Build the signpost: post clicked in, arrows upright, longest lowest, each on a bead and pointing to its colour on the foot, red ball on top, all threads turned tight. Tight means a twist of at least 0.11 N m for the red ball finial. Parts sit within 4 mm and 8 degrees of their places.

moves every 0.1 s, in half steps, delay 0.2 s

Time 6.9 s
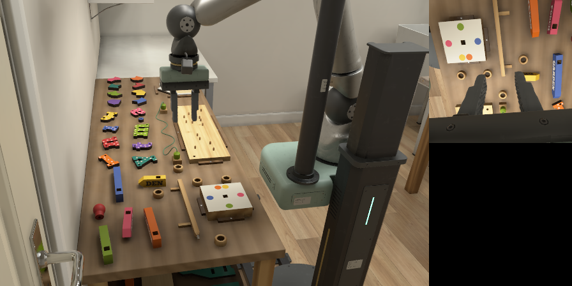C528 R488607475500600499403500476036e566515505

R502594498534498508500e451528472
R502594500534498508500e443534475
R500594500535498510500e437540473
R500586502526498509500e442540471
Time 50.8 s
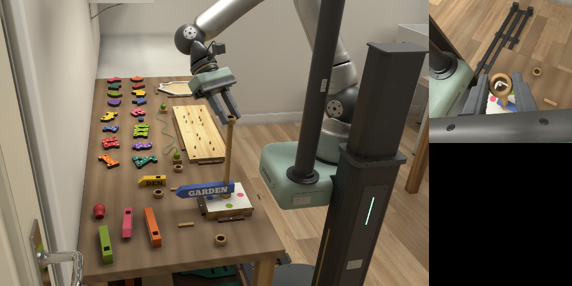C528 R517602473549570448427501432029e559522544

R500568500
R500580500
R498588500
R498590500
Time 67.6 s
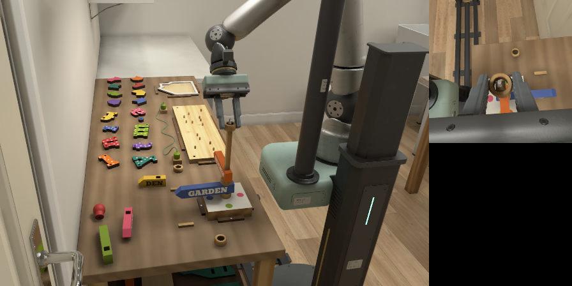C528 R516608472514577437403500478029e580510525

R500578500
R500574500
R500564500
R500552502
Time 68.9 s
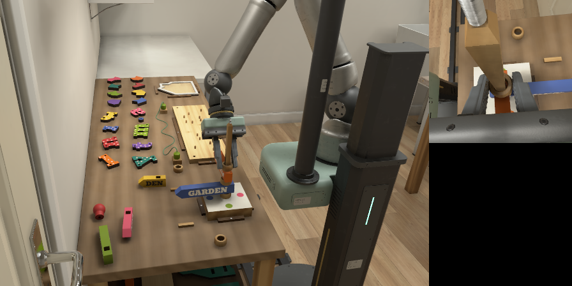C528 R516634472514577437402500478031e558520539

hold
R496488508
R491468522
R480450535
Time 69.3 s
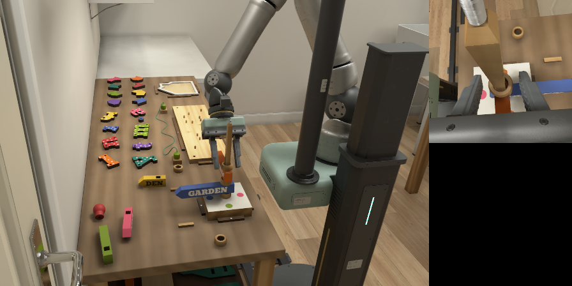C528 R516633473514577437402500478046e559520539

R462434546
R442432547502500500500
R426440538506498500500
R409456523508496502491
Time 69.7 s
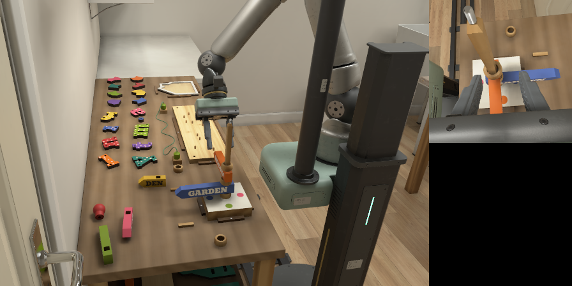C528 R508620482514577438402500478046e566516537

R398472503510496504500
R395488485512498503500
R398500467512498503500
R406512453512496503500
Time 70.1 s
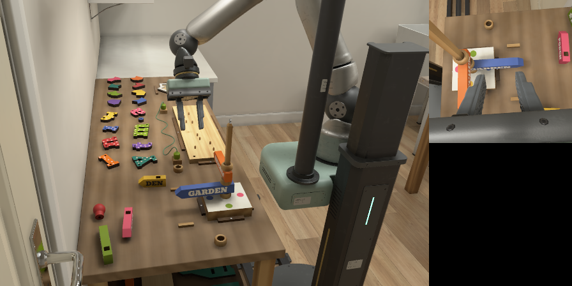C528 R486613484514582445403500475037e555522537

R411522440512496503500
R419530432512498503500
R428534425510498505500
R436538419510496505500
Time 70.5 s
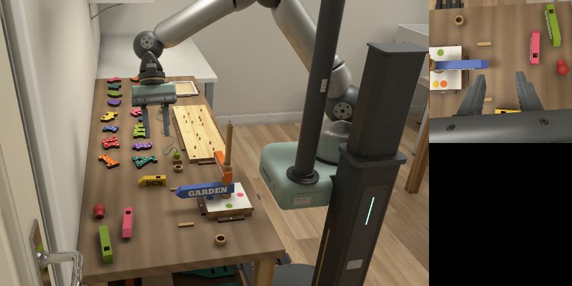C528 R464618470514588454404501473037e537533530

R442542415512496505500
R450548412512496505500
R456550412512496505500
R462554412510498505500
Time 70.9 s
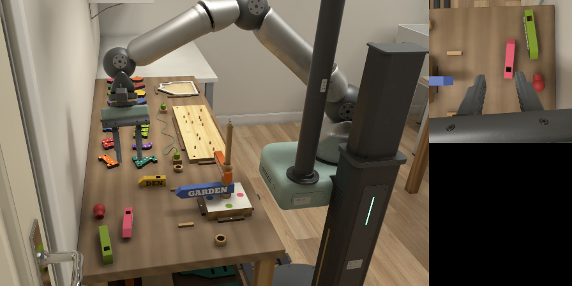C528 R453626454513591461405501470037e523546515

R468560411510498505500
R476560419510496504500
R485560433506498504500
R492554452
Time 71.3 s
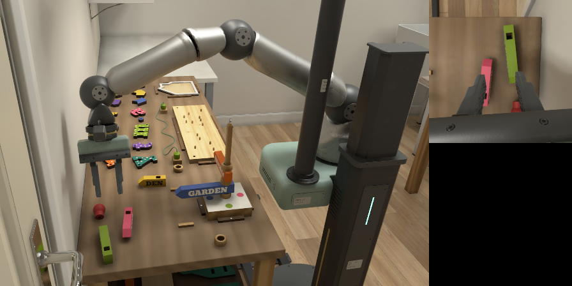C528 R446638435511595470405501467037e516562497

R495544472500500502500
R497532486
hold
hold
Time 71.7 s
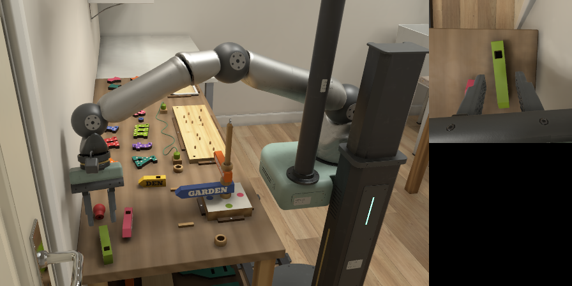C528 R444648428510595471405500467037e513570491

hold
hold
R504518492
R507536486500498500500
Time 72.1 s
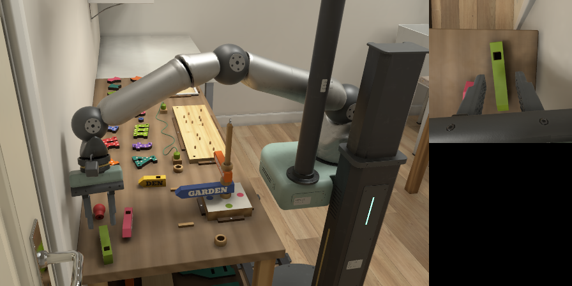C528 R444648428510595471405500467037e514570491

R509548484
R509550486502498500500
R507546488
R504536490500498500500
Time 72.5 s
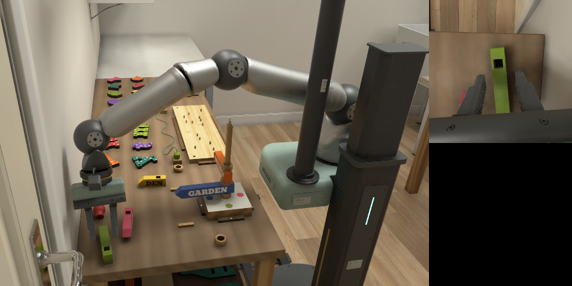C528 R446658425511595471406500466037e513575488

R504526494
R502518496
R502508498
hold
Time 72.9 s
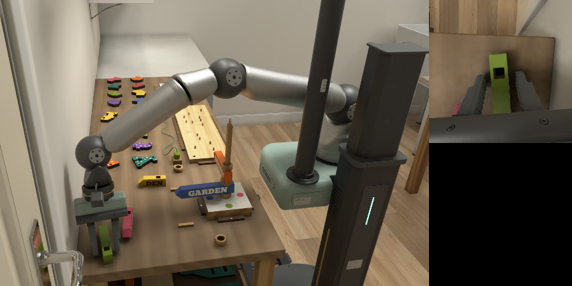C528 R447664423511595472406500465037e512578487

hold
R500500500500500500463
hold
hold
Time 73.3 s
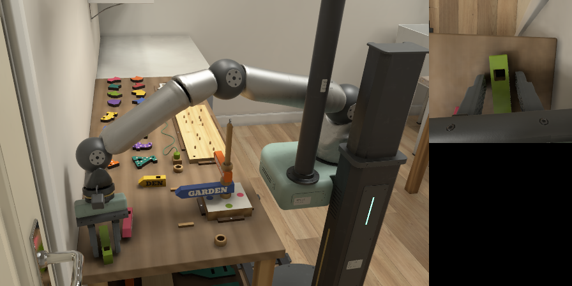C528 R447664423511595472406500465036e512578487

hold
R500496500
R502476500
R504450502e505470514
R510426507500492500500
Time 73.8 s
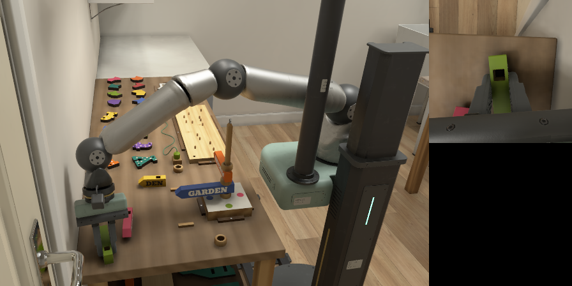C528 R447663423511595472406500465019e512577487

R517416513500484500500
R521426515500474500500
R521442513500466498500
R519456511500464498500
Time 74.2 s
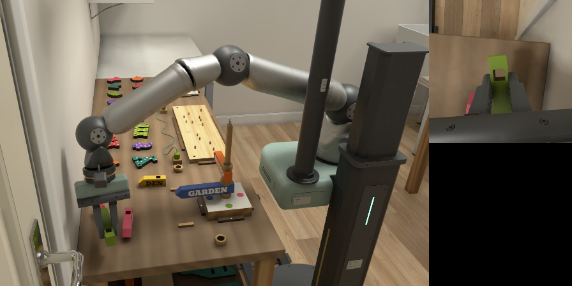C528 R450647425513595472409500458019e515567491

R517462511500464500500
R517464513500462500500
R517466513500462500500
R519466513500464500500
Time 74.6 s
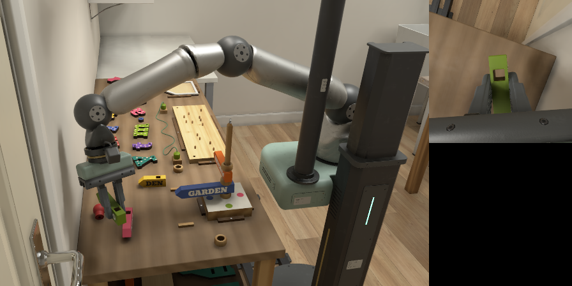C528 R454637427520595477425500434019e516565491

R519466513502464500500
R521468515502464500500
R521470515500464498500
R521468515500464498500
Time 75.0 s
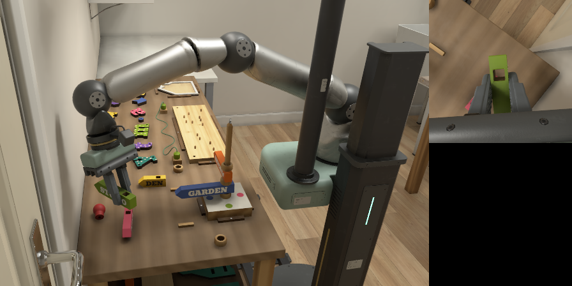C528 R458630430525595484447500416019e517562492

R523470515500464500500
R525470517500462500500
R523470517500462500500
R523472515500464500500
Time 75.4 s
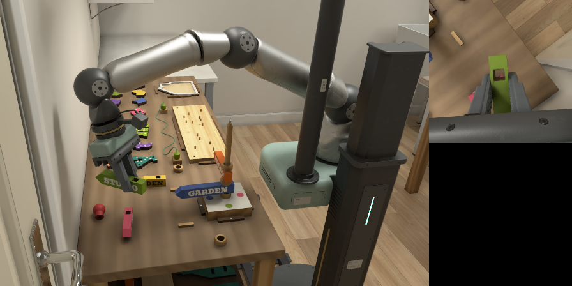C528 R463623434529595492472500404019e519558492

R525472517500464500500
R525472519500464500500
R525474519502464500500
R525474517502464500500
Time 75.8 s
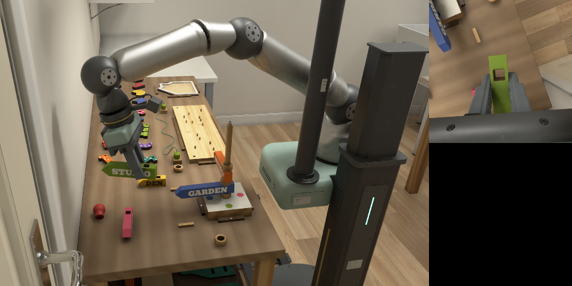C528 R468617438530595500501500400019e522552494

R525476519500464500500
R527476521500464498500
R527476519500464500500
R527478517500464500500e517476519
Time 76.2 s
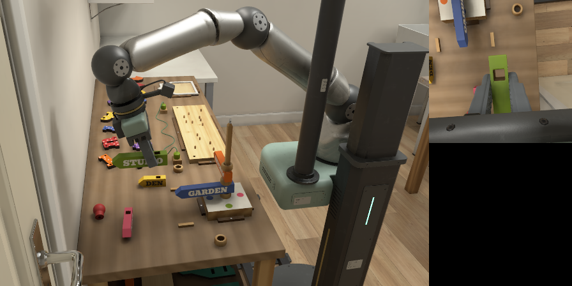C528 R474611442529595509528500404019e525546497

R527476519500464500500
R527478521500464500500
R529480521500462500500
R529480521500462500500
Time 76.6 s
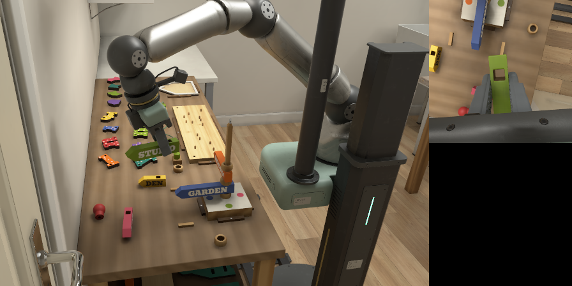C528 R480606446525595516554500416019e530540501

R527480521500464498500
R529480521500464498500
R529482521500464500500
R531482520500464500500
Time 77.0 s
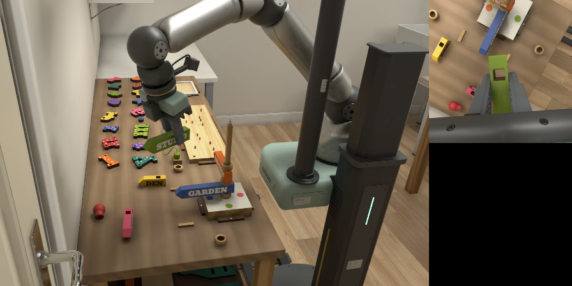C528 R486602451520595523576500435019e535533505

R531484520500464500500
R529486523500464500500
R531486522500464500500
R531488522500464500500
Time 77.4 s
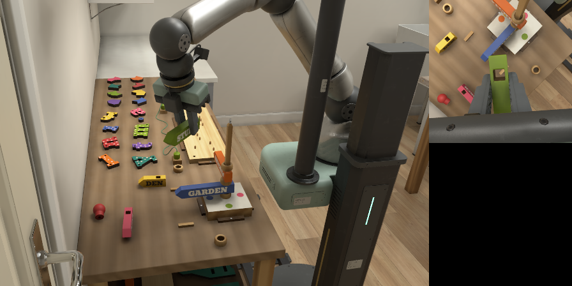C528 R493598455512595527591500459019e543527510

R531488522500464500500
R531488520500464500500
R531490522500464500500
R535490524500464500500
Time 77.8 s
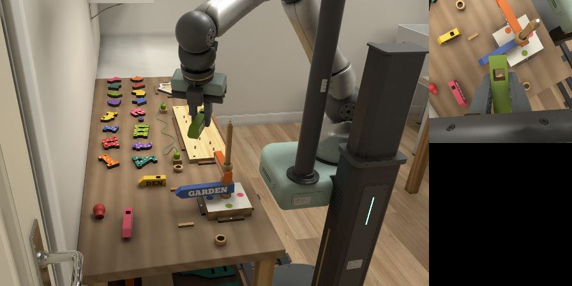C528 R500595461504595530599500486019e553520514

R537490526500466498500e559472521
R544494530500470498500e571472515
R546500532500476500500e586470504
R541506526500486500500e574476494
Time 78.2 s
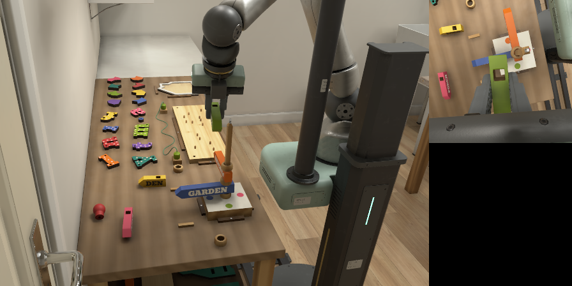C528 R508593466496595530599500513019e567514518

R529512521500494500500e548488496
R515510511
hold
hold
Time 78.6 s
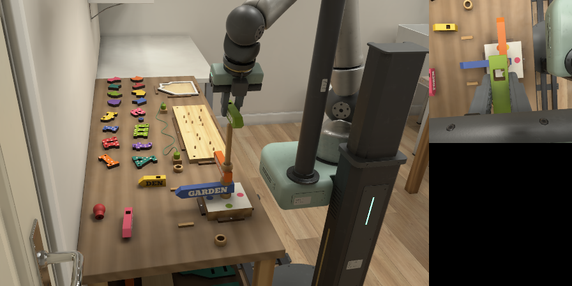C528 R516595472493595529597500522019e579510517

hold
R500514500
R500528500
R498532502500500498500
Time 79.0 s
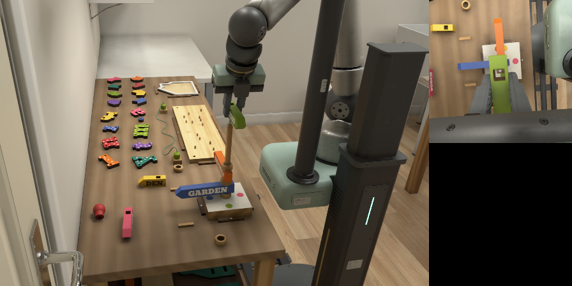C528 R516596472493595529597500522019e578510517

R500534502
R500540500
R500546500
R500558500
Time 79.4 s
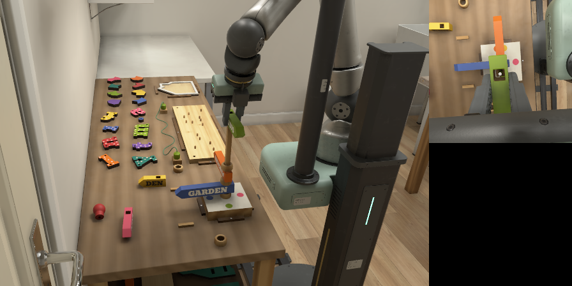C528 R516603472494595529597499522019e572512519

R500568500
R500570500
R500566500
R500556500
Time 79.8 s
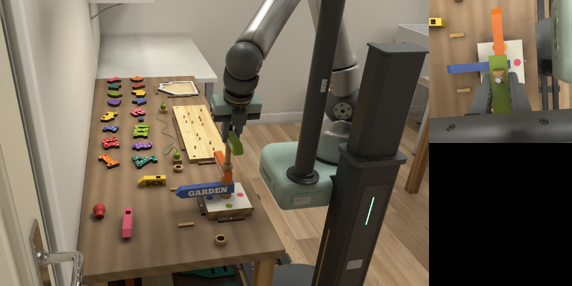C528 R516617472494595529597499522019e562516520

R500546500
R500532500
R500522500
hold
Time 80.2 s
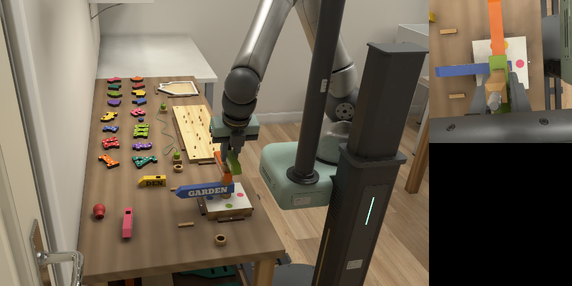C528 R516628472494595529597499522019e554519519

R500502500
hold
hold
R500500500500500500517
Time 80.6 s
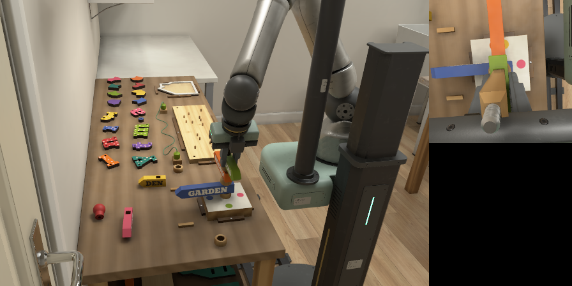C528 R516630472494595529597499522019e553520519

hold
hold
hold
R500488498
R500464490
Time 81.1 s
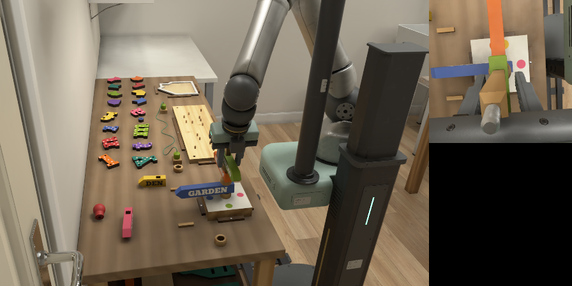C528 R516631472494595529597499522036e553520519

R495440482
R489422477
R481410473
R471408471
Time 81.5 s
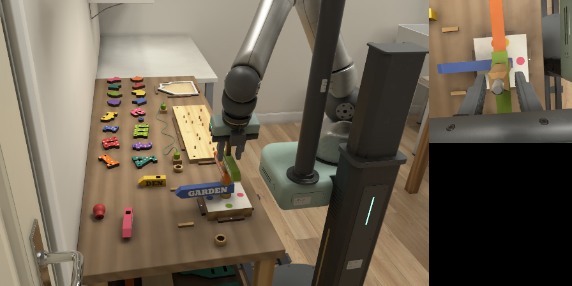C528 R515618468494596529597500522036e559517518

R459412472502498500511
R447416473504494502500
R435424477506492502500
R423434486508492502500
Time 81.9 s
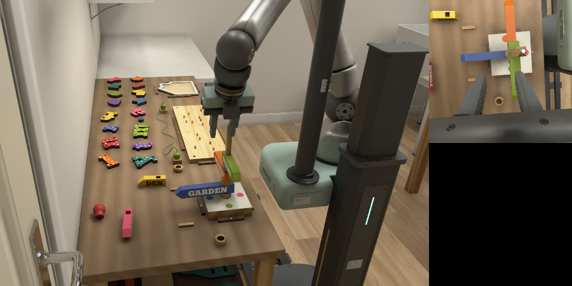C528 R508601463493595530597500524047e559517517

R410452500508490504500
R405474517508490504500
R412502538508490504500e452530506
R427530558508490504500
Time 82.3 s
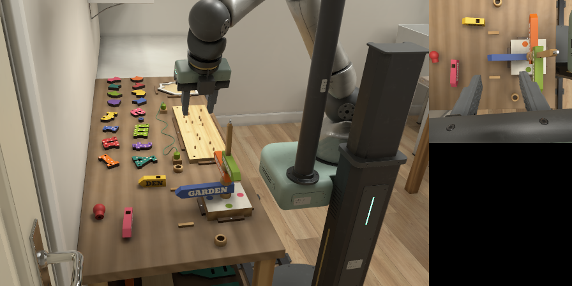C528 R488587462489593534595500531047e548523514

R450550573508490504500
R470562576508490504500
R484568575508490504500
R494572574506490504500
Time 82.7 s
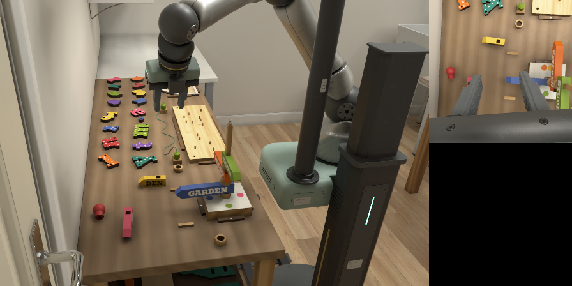C528 R477595474485591539593499537047e544526520

R502574574506490506500
R510574572506490506500
R513576567506490504500
R513578565508490504500
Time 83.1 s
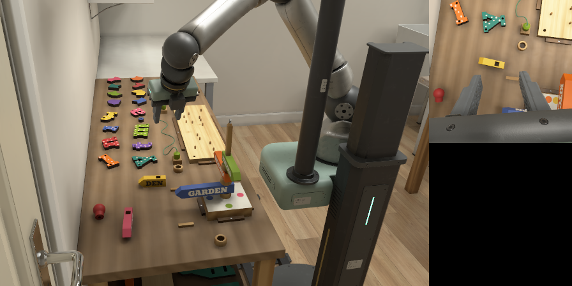C528 R476613493478588543589500545047e547525527

R515578561506490504500e493508524
R517580557506490504500e487512525
R517576551504492502500
R514570537504496502500
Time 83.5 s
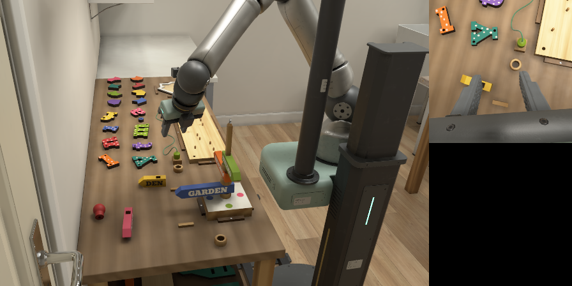C528 R479631507472585545585500552047e545526532

R509558528502498502500
R505546516
R502530508
hold
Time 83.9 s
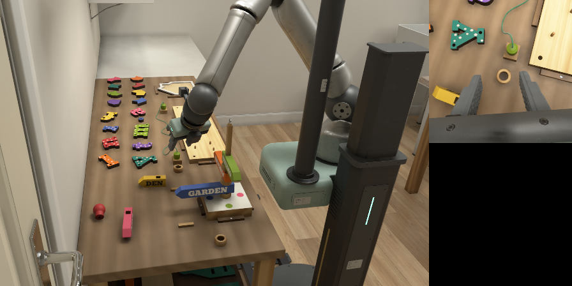C528 R481643513470584546584500554047e540530534

hold
hold
hold
R496520506
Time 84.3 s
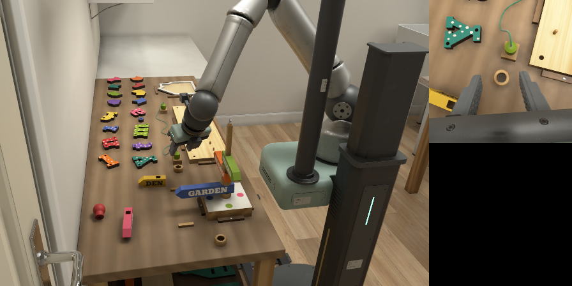C528 R481646513470584546584500554047e540531534

R493540510
R491554512
R493556510
R494552508
